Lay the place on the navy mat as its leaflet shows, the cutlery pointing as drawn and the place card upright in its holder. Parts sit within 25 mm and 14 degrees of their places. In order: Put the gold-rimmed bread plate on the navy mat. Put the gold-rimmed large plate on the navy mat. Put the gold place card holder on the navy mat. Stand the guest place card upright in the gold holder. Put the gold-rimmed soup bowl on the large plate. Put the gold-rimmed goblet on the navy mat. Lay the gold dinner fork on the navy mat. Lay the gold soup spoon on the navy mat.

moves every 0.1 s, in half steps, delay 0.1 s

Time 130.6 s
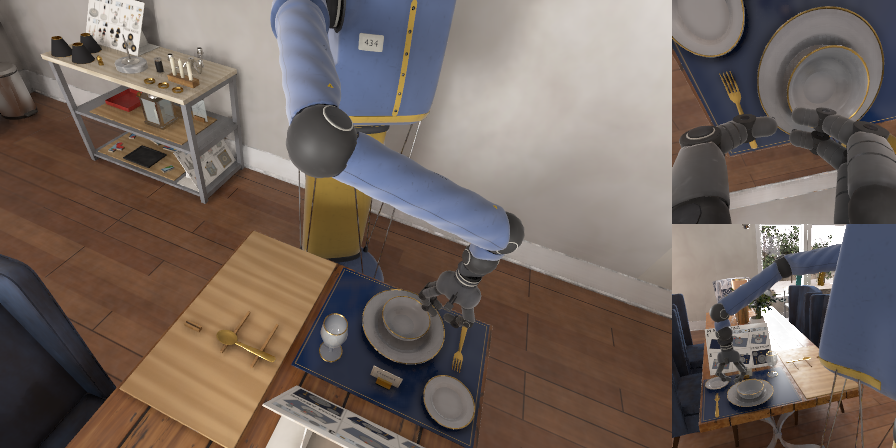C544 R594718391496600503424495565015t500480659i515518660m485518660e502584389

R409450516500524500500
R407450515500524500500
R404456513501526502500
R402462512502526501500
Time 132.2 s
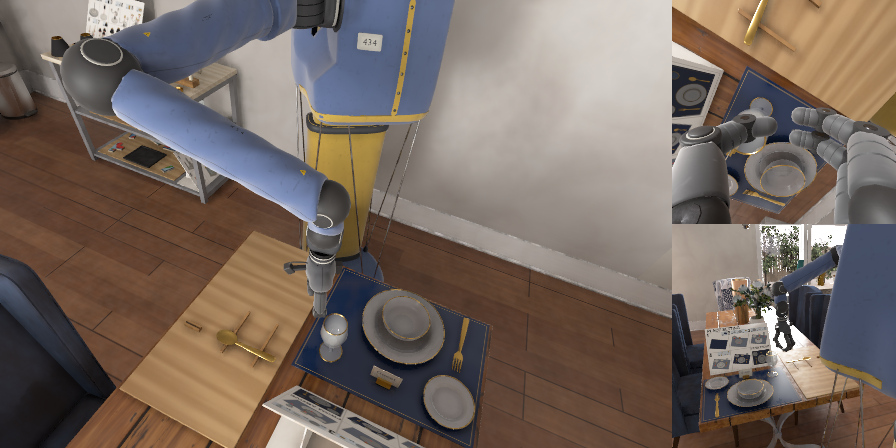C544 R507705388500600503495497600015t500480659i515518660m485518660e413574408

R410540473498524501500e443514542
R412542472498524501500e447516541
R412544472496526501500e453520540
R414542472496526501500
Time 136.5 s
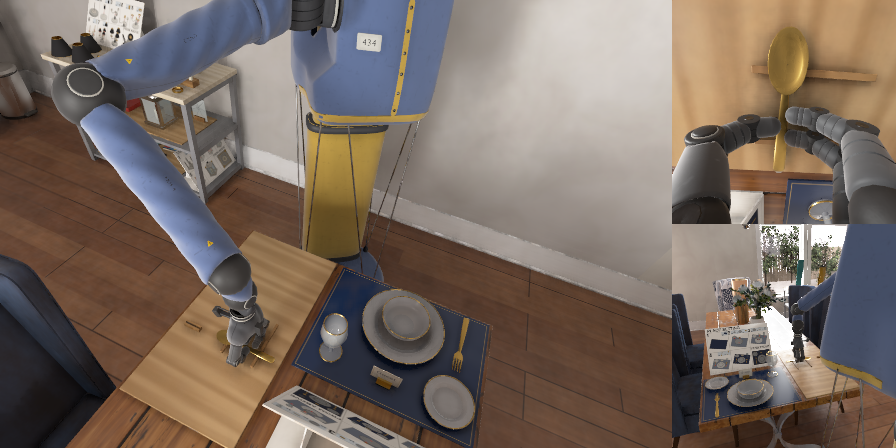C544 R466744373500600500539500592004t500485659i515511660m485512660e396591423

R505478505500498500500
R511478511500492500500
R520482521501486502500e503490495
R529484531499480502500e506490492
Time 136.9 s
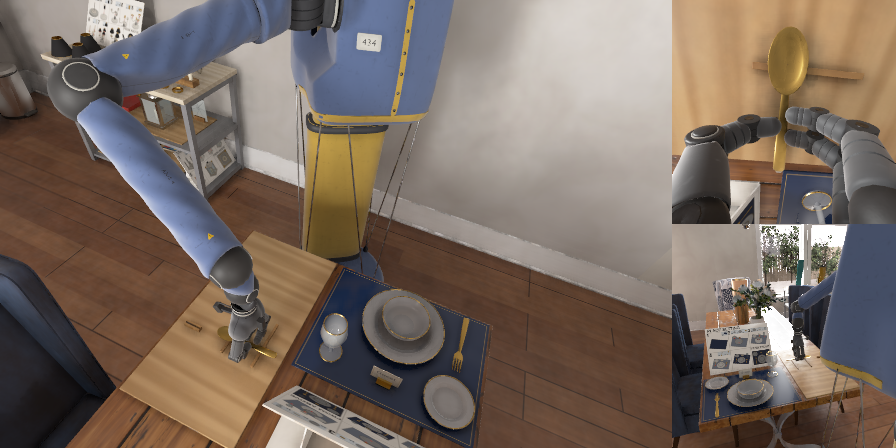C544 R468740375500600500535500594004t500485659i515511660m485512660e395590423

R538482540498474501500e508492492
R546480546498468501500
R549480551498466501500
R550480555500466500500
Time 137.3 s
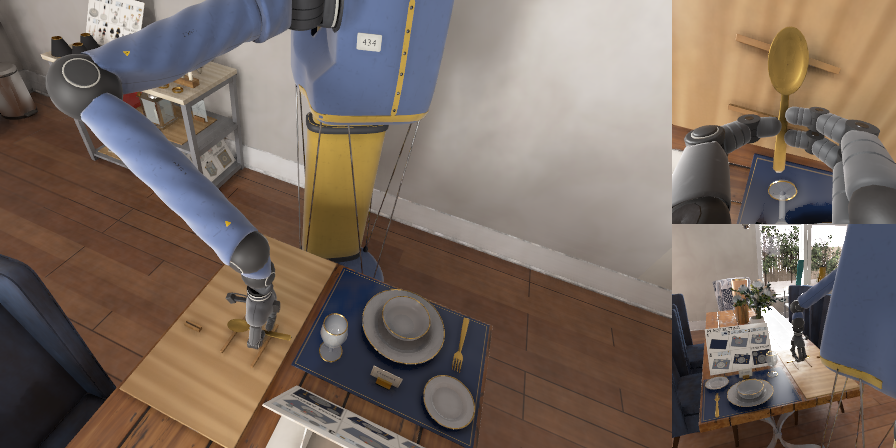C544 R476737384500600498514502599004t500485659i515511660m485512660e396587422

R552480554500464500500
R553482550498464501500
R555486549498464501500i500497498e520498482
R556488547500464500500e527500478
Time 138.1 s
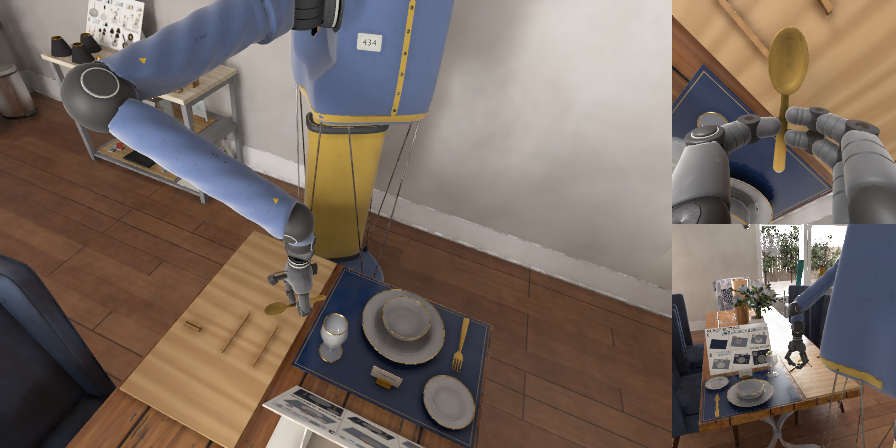C544 R499732404502600496460505592004t500485659i515511660m485512660e406587414

R562502537499466498500e543510474
R565504534498464499500e548512472
R567506532498464499500
R566510530499466498500
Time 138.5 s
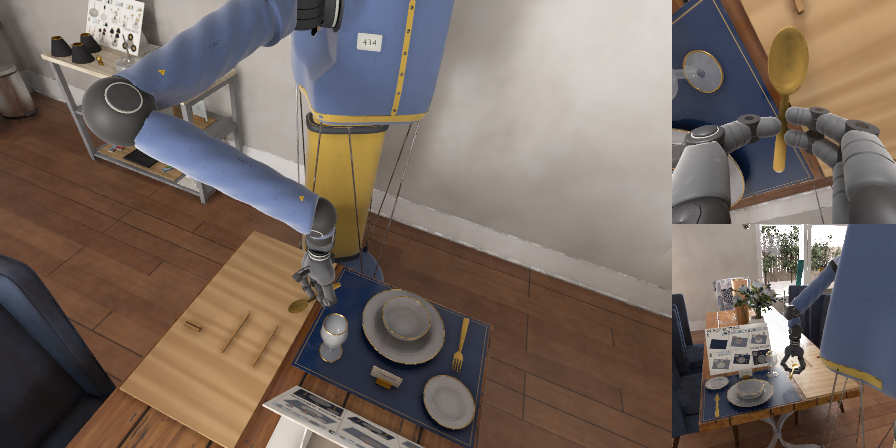C544 R513733412504600495437506577004t500485659i515511660m485511660e417589407

R567512527499464498500
R567514527498464499500
R567514527498466499500e562516475
R561514525499468498500
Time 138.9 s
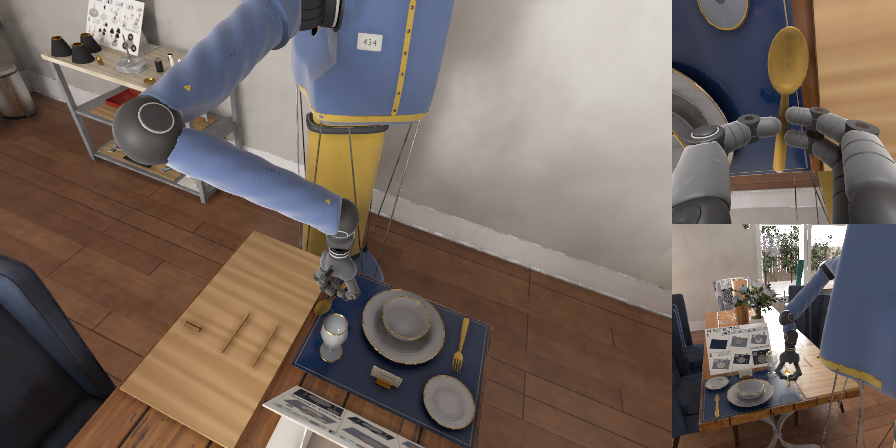C544 R528737418506600496418507557004t500485659i515511660m485511660e430594402

R555516520499472498500
R542520516499480498500
R528522511499486498500
R515526508499492498500i500496497m500498500
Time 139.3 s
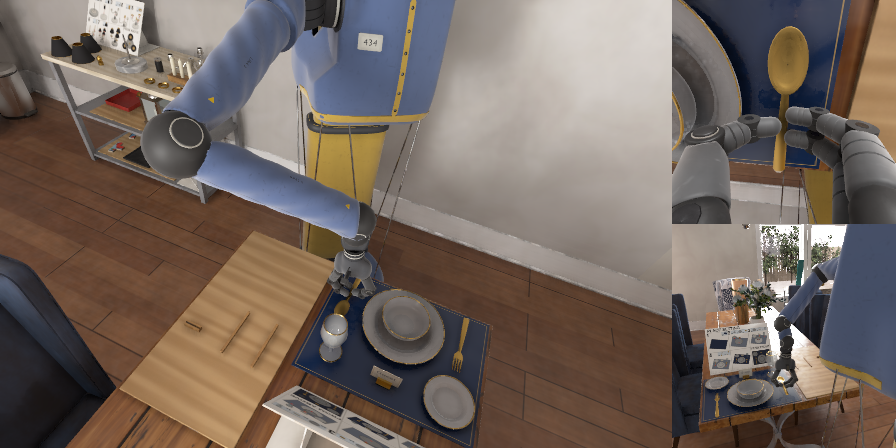C544 R538741421508600497409508541004t500485659i515511660m485511660e442598398

R503528505
R501522502
R501514502
R501506502
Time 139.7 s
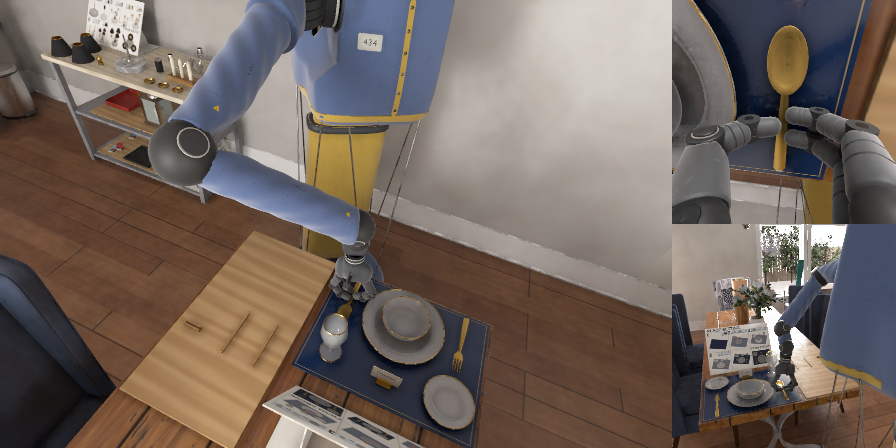C544 R539747422508600497408509539004t500485659i515511660m485512660e444603398

hold
hold
Rt500502499i500497498
R501498502t500501500i500499500m500499500
R499498502t500499500i500501500m500501500
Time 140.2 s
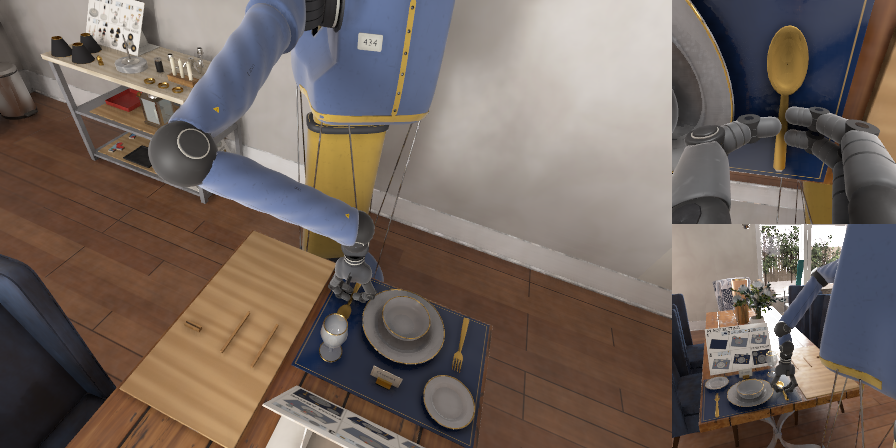C544 R539748422508600497408509539004t500485659i515511660m485511660e444603399

Rt500498500i500503500m500503500
Rt500496500i500504500m500504500
Rt500495500i500505500m500505500
Rt500497499i500505500m500505500
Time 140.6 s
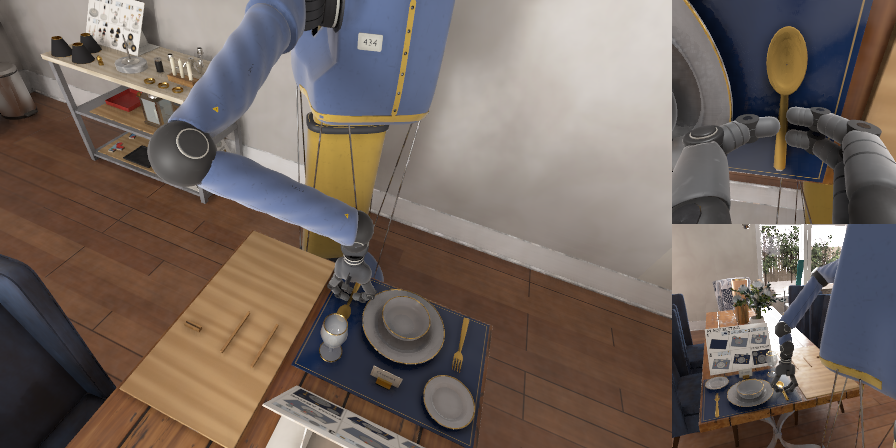C544 R539748422508600497408509539008t500483659i515513660m485513660e443603399

Ri500505500m500505500
R501496504i500504501
R501488504i500504501m500503501
R501478502i500501500m500501500
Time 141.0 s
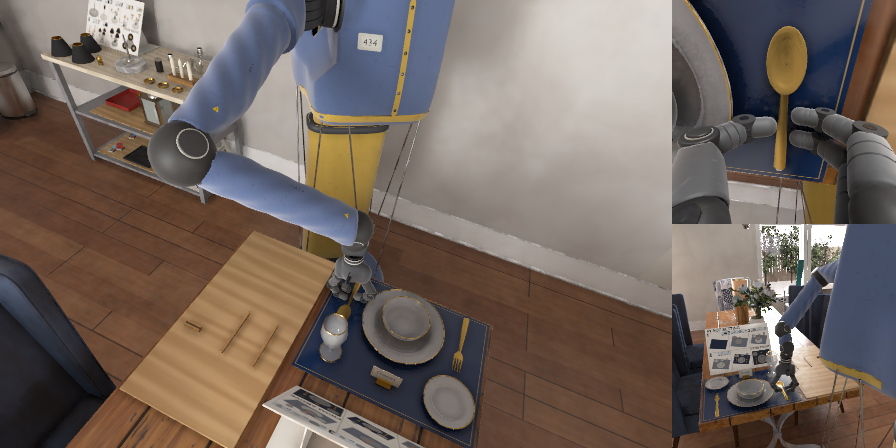C544 R539748422508600497408509539016t500480658i515518660m485518660e443603399

R502460501t500501501i500499500m500499500
R501442502501500502500e497458490
R493434504
R484430510501500504500
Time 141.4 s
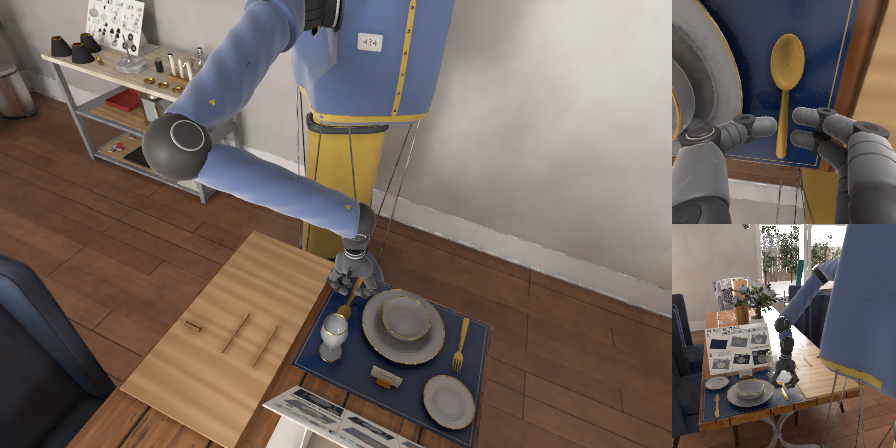C544 R538740422508600497408509539016t500480659i515519660m485519660e442598397

R467426517502500506500
R452426523502500506500
R443424526502500506500e451442511
R441424528503500505500e454438514
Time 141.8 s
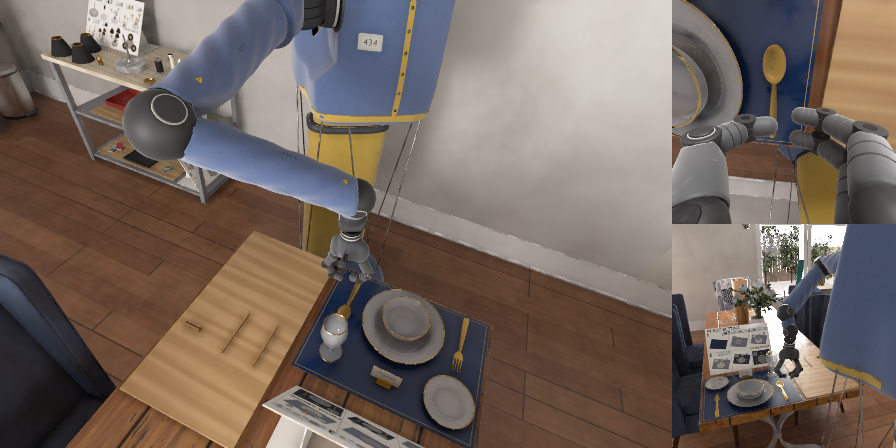C544 R531724425506600497408506539015t500481659i515518660m485518660e436587398

R443426528503500505500
R443428528504498507500
R450438524
R462450519502500506500
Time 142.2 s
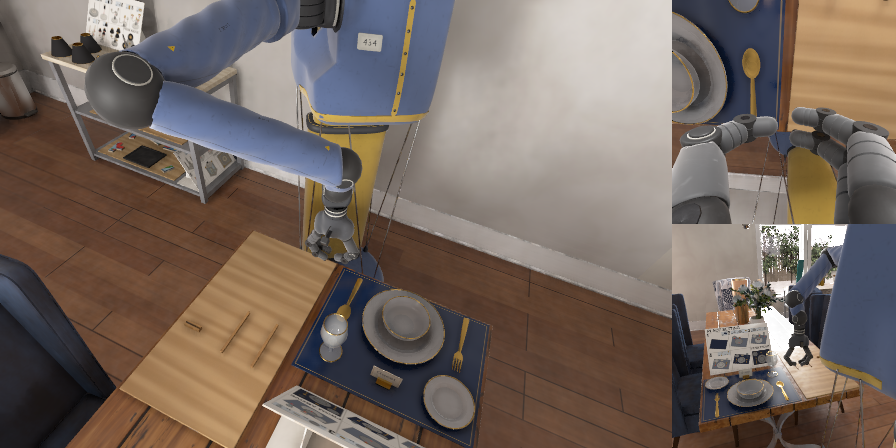C544 R518708431503600499408503539015t500481659i515518660m485518660e425574401

R473464514
R486478510
R493488506
hold
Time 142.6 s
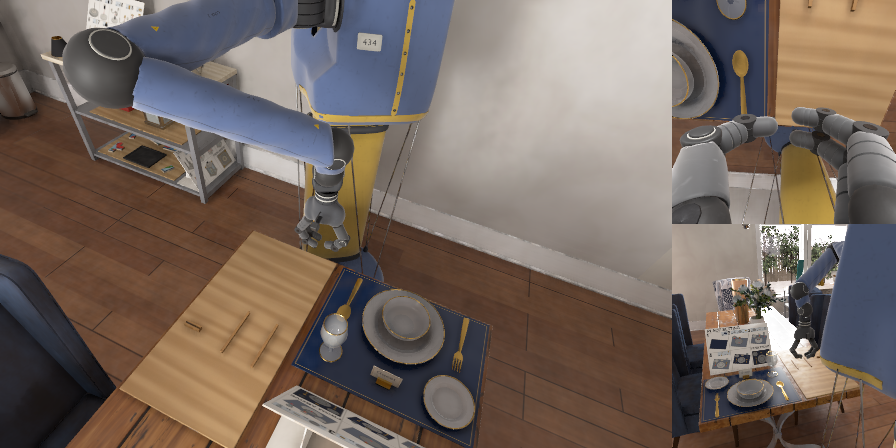C544 R511700433501600499408501539015t500481659i515518660m485518660e419568404

hold
hold
Rt500491500i500508500m500508500
Rt500483501i500517501m500517501
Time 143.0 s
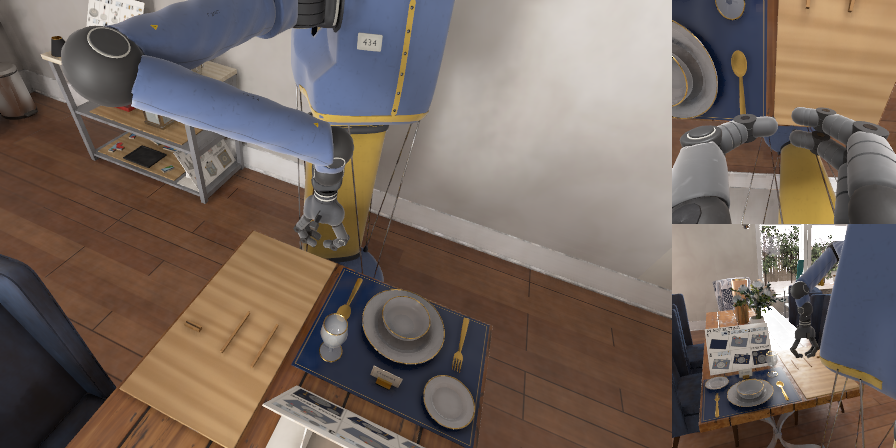C544 R511700433500600500408500539015t500481659i515518660m485518660e419568404

Rt500482507i500524513m500524513
Rt500478516i500525517m500524517
Rt500483515m500516514
Ri500508506m500508506
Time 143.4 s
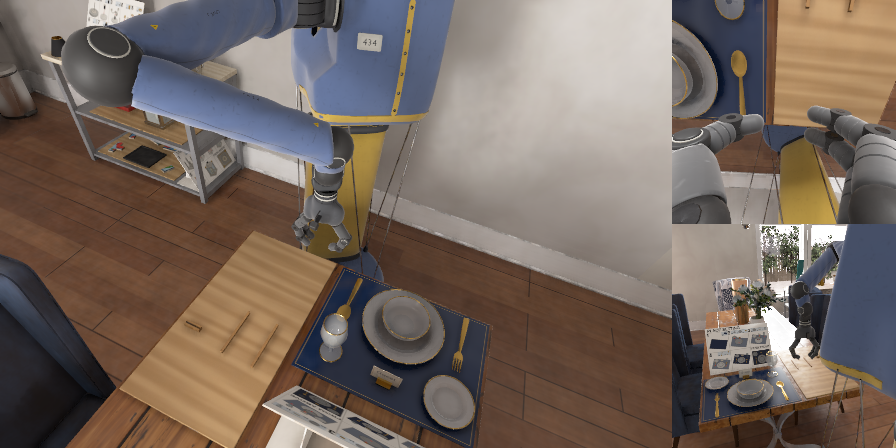C544 R511700433500600500408500539060t500460667i515543672m485543672e419568404

hold
hold
Rt500499499
Rt500499500
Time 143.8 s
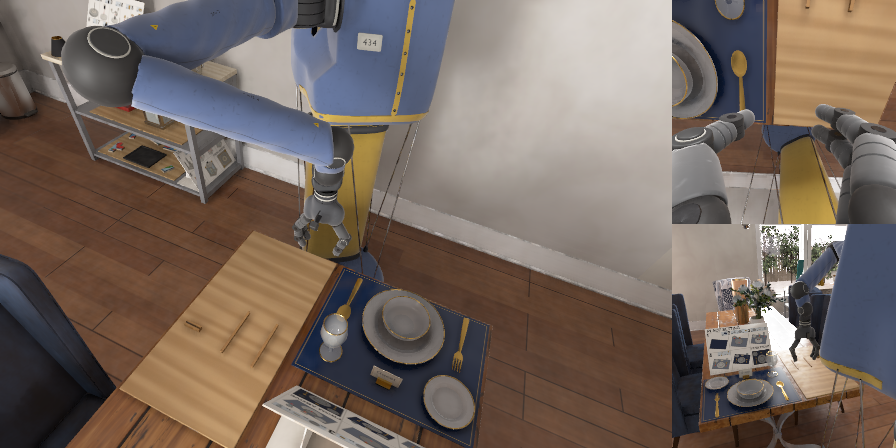C544 R511700433500600500408500539079t500449677i515551678m485550678e419568404

hold
hold
hold
hold
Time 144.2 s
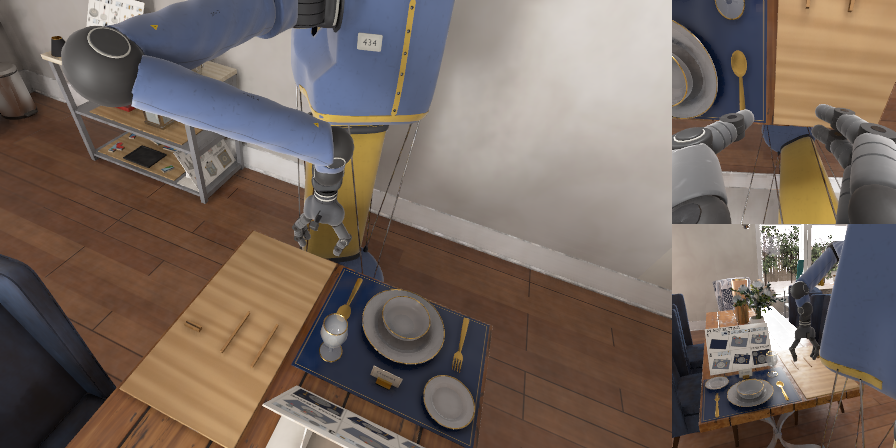C544 R511700433500600500408500539080t500448676i515551678m485550678e419568404

hold
hold
hold
hold
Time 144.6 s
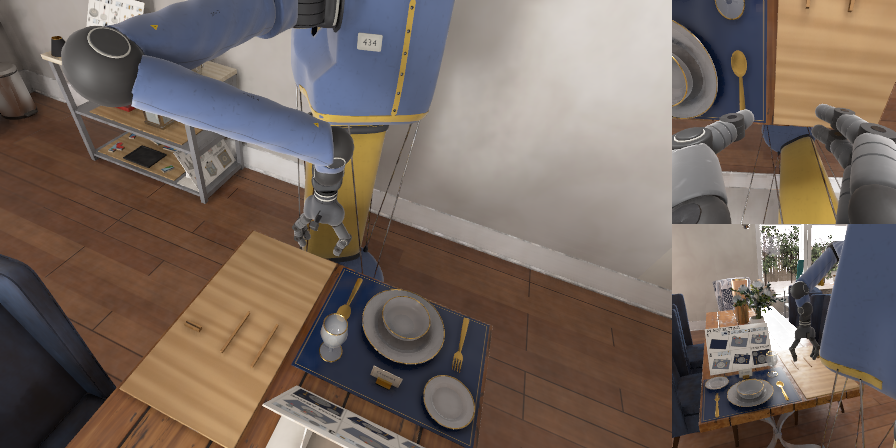C544 R511700433500600500408500539080t500448676i515551678m485550678e419568404

done
